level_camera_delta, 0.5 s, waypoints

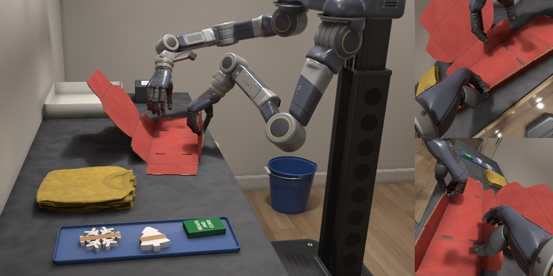R -130 489 1682, 11 99 -10, -27 -7 -96, 67, tips 15 6 125, 21 88 125, 4 88 125, -12 89 122, -28 90 109. L -4 521 1561, 9 100 1, 100 -9 2, 0, tips 15 -42 122, 21 -55 124, 5 -56 124, -13 -55 122, -28 -55 109. Base. Camera 1355, 1 33 94, 100 -3 0

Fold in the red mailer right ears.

R480478504480563482490t500507500i500496500m500497500r500496500l500496500 L490499458500497485500t503475487i499515493m500507497r501506497l500500500 B500500500
